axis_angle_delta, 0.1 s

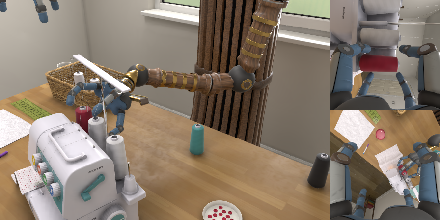R 759 -256 1271, 0 0 -100, 0 100 0, 195, tips 0 -110 179, 109 0 179, 0 109 179, -109 0 179. L 750 -30 994, 98 19 -10, -7 71 70, 113, tips 0 66 179, 67 0 178, 0 -66 179, -66 0 179. Camera 1208 624 1457, -68 -54 -50, -62 78 0

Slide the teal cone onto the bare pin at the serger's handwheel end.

right position: 0.0 0.0 0.0; rotation: -0.66 -0.76 -0.01 0.1
left position: -1.6 -0.3 -0.1; gripper: 11.4; thumb: 0.0 0.0 0.0; index: 0.1 0.0 0.0; middle: 0.0 -0.1 0.0; ring: 0.0 0.0 0.0
